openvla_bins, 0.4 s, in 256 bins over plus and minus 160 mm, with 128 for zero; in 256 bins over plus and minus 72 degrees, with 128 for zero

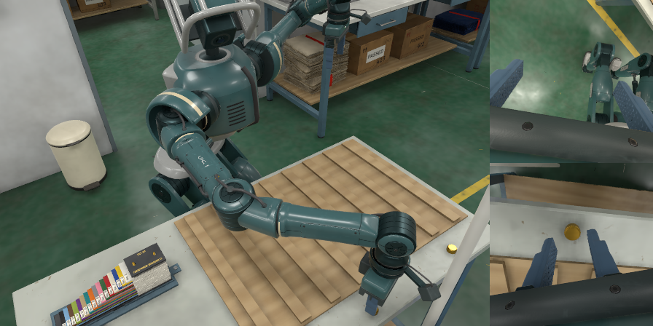R 270 282 781, 5 77 63, -63 52 -58, 38. L 303 -355 1279, 7 77 64, -47 59 -66, 110. Base. Camera 1570, -6 -77 -63

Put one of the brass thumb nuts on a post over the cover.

128 141 139 128 128 128 88 128 128 128 128 128 128 255 128 128 128
